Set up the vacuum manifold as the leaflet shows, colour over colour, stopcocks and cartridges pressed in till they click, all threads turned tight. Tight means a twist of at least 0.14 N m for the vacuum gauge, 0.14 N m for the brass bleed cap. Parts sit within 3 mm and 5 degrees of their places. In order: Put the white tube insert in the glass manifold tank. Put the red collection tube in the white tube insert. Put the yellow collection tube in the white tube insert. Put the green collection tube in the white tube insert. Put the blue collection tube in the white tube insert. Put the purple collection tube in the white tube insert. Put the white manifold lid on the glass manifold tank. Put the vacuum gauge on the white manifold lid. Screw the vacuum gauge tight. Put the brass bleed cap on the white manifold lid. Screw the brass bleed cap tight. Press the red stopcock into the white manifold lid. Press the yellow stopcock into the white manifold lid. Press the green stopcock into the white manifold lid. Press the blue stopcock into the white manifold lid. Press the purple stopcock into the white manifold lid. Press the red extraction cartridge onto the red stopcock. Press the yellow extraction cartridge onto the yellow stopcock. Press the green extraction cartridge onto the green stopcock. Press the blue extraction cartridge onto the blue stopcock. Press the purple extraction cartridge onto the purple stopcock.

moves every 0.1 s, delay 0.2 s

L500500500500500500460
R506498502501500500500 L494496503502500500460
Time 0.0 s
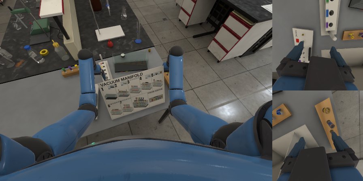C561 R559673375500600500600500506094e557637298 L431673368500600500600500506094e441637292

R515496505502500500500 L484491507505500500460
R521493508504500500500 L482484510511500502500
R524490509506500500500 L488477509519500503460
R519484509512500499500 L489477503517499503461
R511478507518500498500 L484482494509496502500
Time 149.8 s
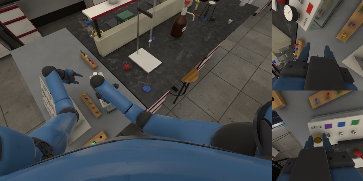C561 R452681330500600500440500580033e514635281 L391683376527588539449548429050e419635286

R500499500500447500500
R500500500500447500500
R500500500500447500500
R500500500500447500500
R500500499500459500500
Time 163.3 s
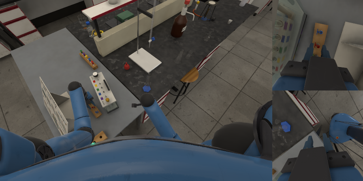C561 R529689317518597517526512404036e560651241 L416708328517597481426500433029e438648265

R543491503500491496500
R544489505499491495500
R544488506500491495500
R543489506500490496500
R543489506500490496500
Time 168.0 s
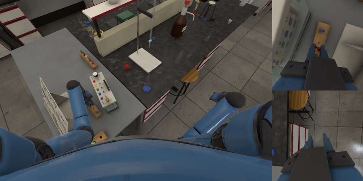C561 R630667324528588539581501442036e560652254 L415703331518597484435500424019e437648267

L495476526500461500500
L496478526500461500500
L498479525500460500500
L499479524500460500500
L501480524500461500500
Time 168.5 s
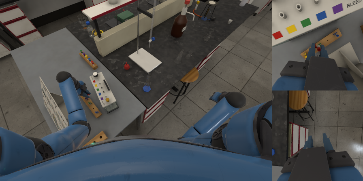C561 R630667324528588539581501442036e560652253 L413688345525597501502500400019e433645273

L503480523500461500500
L504480522500460500500
L507481521500461500500
L509481520501461500500
L510482519501461500500
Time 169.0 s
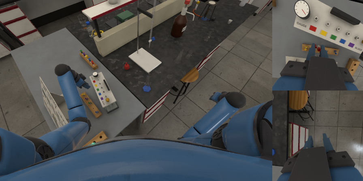C561 R630667324528588539581501442036e560652253 L413677358517597517571500430019e433644277

L512484519500461500500
L514487518500460500500
L515490517500460500500
L515498516500463499500
L514509513500467500500
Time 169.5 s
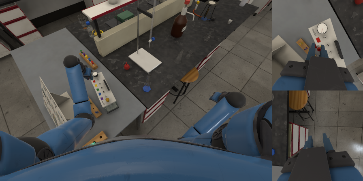C561 R630667324528588539581501442036e560652254 L420668369500597524600501498019e437642283

L510517509501476500500
L505522504501488500500
L502520501500496500500
L500511500
hold
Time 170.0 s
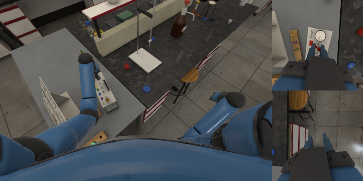C561 R630667324528588539581501442036e560652253 L426673375488597521588500548019e442640286

L500500499
hold
L500500500
hold
L500501500500499499500
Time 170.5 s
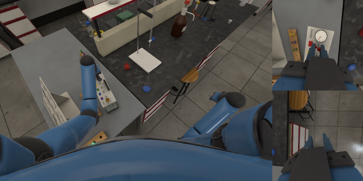C561 R630667324528588539581501442036e560652253 L426676375488597521587501549019e442641286

L500504499501498499500
L500508499
L500510499
L501511500
L500513500
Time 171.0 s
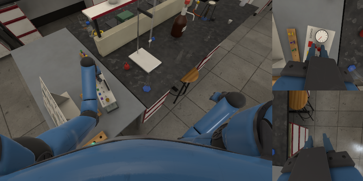C561 R630667324528588539581501442036e560652253 L426679375488597522587499550019e442641285

L500513499
L500509500
L500505500
L500502500
L500500499
